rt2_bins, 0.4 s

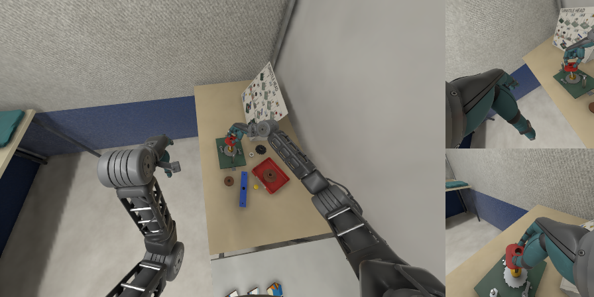R 622 -120 156, -15 45 -88, 95 32 0, 13, tips 15 29 124, 16 68 125, 6 45 63, -11 43 56. L 451 140 380, 0 0 -100, -100 0 0, 96, tips 15 12 123, 21 -106 124, 4 -106 125, -13 -107 122. Base. Head -9 63. Camera 223 -9 846, 45 -7 -89, -15 -99 0

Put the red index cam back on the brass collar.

0 127 128 120 128 128 128 255 128 128 128 128 128 128 128 128 128 128 128 128 128 128 128 128 128 128 0 128 128 128 128 128 128 128 128 128 128 128 128 128 128 128 128 128
